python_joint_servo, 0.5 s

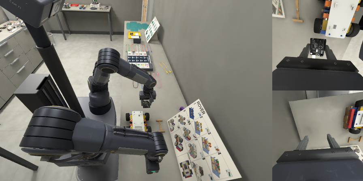R joints -19 8 -24 118 -20 55 8, 359 -271 192, 0 0 -100, 2 100 0, 66. L joints -64 53 -70 115 39 49 67, 399 139 122, 1 0 -100, -100 -3 -1, 52. Torso joints 524. Base. Camera 263 -437 853, 7 70 -71, 100 -5 4
right.servo_j([-0.331, 0.138, -0.422, 2.056, -0.357, 0.960, 0.138])
right.gripper.move(0.066)
left.servo_j([-1.114, 0.924, -1.219, 2.013, 0.685, 0.851, 1.177])
left.gripper.move(0.052)
torso.move(0.524)
base.move(0.000, 0.000, 0.000)

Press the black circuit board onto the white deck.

right.servo_j([-0.331, 0.139, -0.421, 2.054, -0.356, 0.961, 0.137])
left.servo_j([-1.459, 0.941, -1.242, 2.078, 0.695, 0.932, 1.423])
left.gripper.move(0.042)
